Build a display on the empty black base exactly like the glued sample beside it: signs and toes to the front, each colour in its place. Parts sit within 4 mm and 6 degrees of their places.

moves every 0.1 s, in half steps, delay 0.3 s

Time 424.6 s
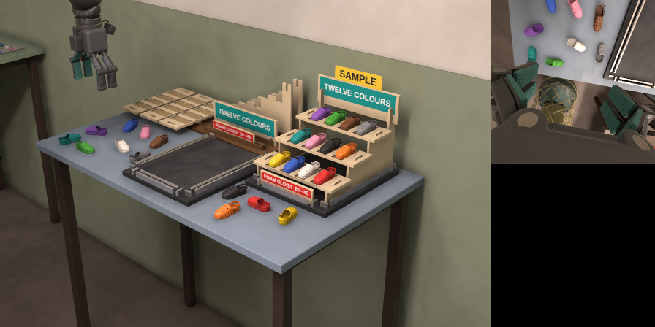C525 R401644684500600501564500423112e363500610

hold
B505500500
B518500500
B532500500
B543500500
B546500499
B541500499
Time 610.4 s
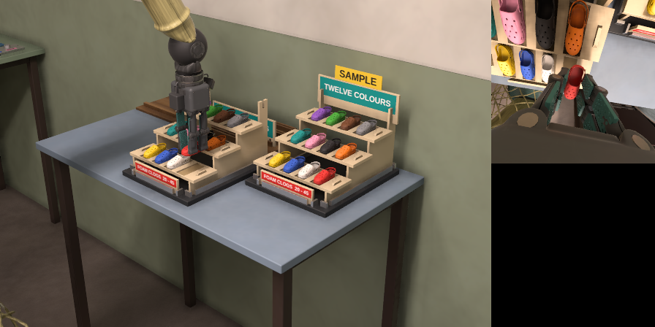C525 R465665631500600500566500425026e412505595

R498516498
R498502500500500500500
hold
hold
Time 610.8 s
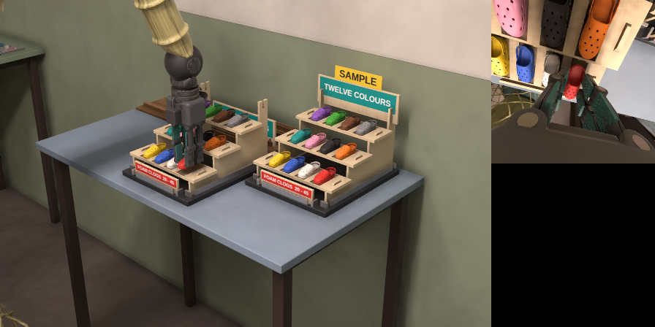C525 R463673632500600501571500430026e417509598

hold
hold
hold
hold
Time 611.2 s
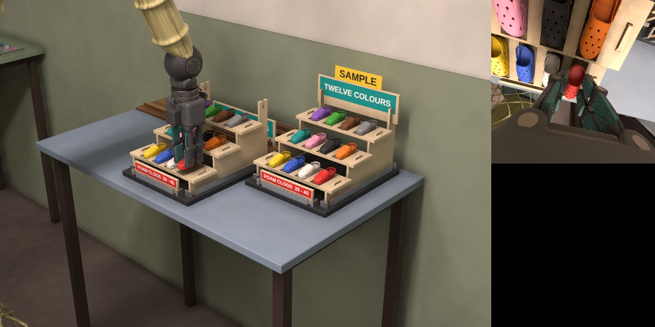C525 R463673632500600501571500430026e418509598

hold
R502504500
R506508500
R506512502
R502512502
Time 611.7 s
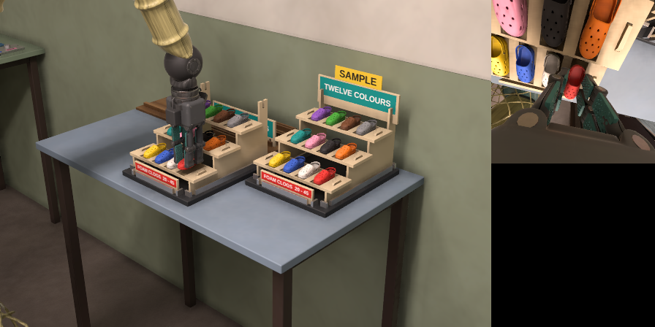C525 R463673632500600501571500430026e418509598

R500510500
R498508500500500500507
hold
hold
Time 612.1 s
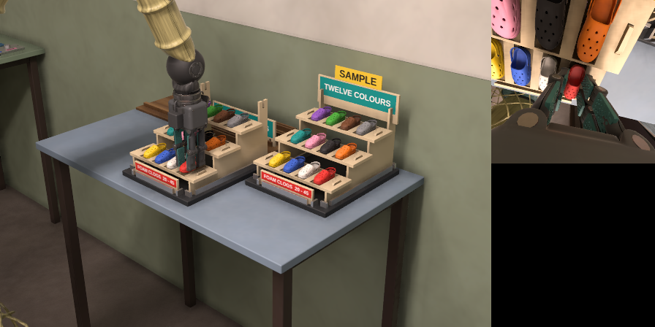C525 R464676632500600501571500430026e420511599

hold
hold
hold
R500486500
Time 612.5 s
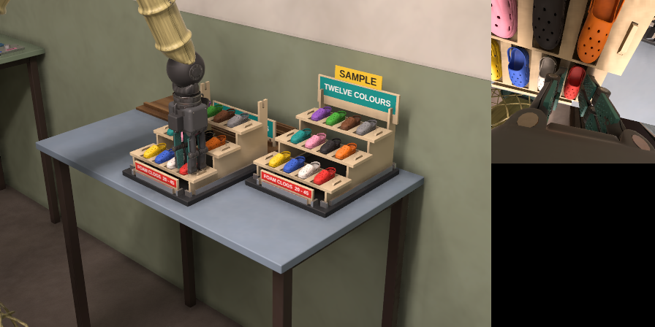C525 R464677632500600501571501430033e420512600

R500470502
R500442506500504498500e465470477
R503422514500512498500
R507416530500524500500
R512422547500532502500
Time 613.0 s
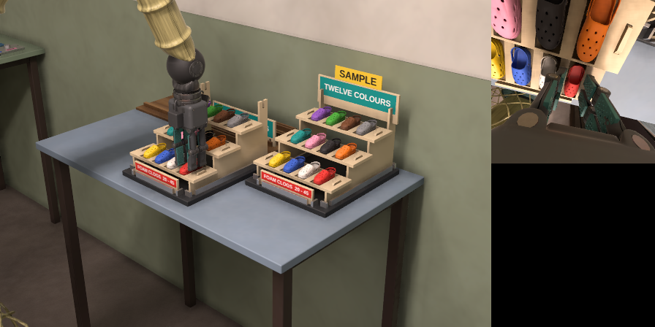C525 R464674632500600501571501430033e418510598

R518434561498536502500
R519444571500538500500
R521454577500538500500
R521460577500536500497
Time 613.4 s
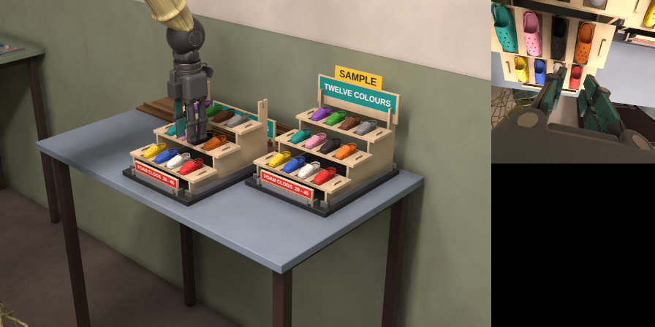C525 R466657638501600501559500419033e408502597

R523464581500538500500
R523468585500538500500
R523474587502536500500
R525478585502536500500
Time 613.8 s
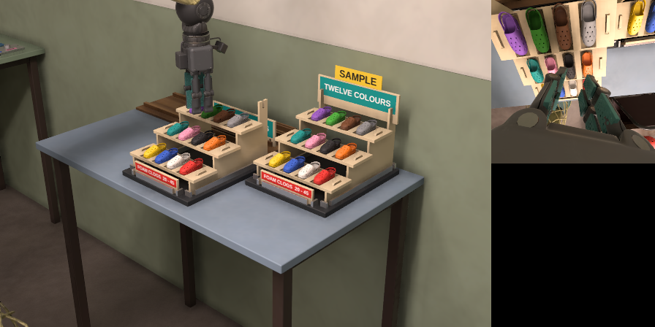C525 R470647652500600500538500407033e400501610

R525480585500538500500
R525482587500538498500
R525486589502538498500
R525492587502538500500
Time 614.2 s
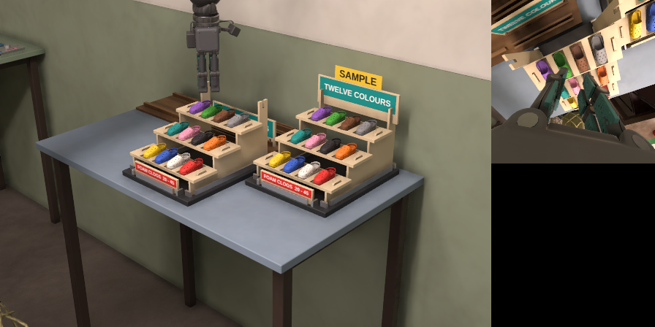C525 R475641670500600500510500401030e396505625

R525500587500536500500
R525510587500536498500
R523524585502538498500
R521536579502538500500
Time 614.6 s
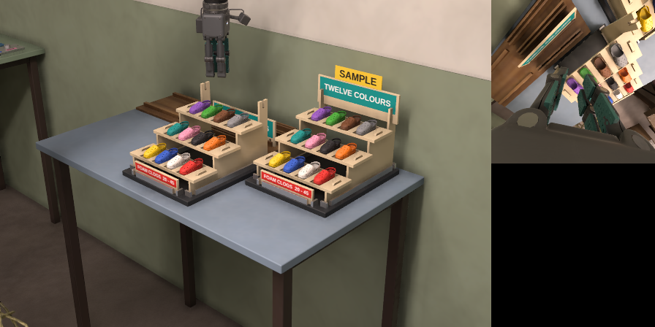C525 R481637691500600500478500402030e394513640

R519554567502536500500e526560545
R516570555500536498500e535556533
R511582538500534498500
R507588526502530498500
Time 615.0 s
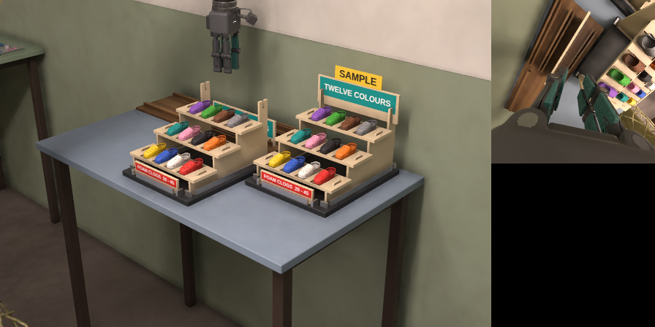C525 R485640707500600500455500411030e396525655

R503580514502518498500
R502564504502508500500
R500538498
R500518496
